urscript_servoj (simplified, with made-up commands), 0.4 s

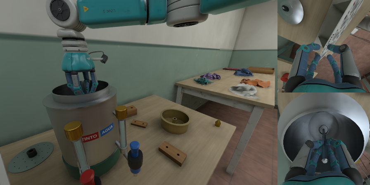R joints 90 27 -79 71 -86 85 87, 515 -56 268, -1 0 -100, -90 43 1, 6, tips 0 -9 123, 11 0 123, 0 10 124, -8 0 123. L joints 61 88 -49 125 -79 92 -42, 354 351 332, 0 -1 -100, -10 -99 1, 30, tips 0 22 123, 22 0 123, 0 -22 123, -22 0 123. Torso joints 500. Base. Camera 157 -47 393, 80 -48 -35, -51 -86 0
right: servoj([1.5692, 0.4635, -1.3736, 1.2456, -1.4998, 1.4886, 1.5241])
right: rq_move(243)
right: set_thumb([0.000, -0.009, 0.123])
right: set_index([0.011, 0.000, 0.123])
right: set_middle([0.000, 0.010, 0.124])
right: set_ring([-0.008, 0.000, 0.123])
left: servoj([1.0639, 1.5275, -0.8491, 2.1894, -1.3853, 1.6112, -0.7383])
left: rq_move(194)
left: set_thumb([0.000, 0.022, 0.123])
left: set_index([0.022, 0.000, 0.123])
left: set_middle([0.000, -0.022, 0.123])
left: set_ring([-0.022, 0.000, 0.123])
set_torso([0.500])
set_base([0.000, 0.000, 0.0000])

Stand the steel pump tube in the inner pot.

right: servoj([1.5685, 0.4617, -1.3740, 1.2410, -1.5004, 1.4878, 1.5212])
right: rq_move(249)
right: set_thumb([0.000, -0.010, 0.123])
right: set_index([0.012, 0.000, 0.123])
right: set_middle([0.000, 0.011, 0.124])
right: set_ring([-0.010, 0.000, 0.123])
set_base([0.000, 0.000, 0.0005])
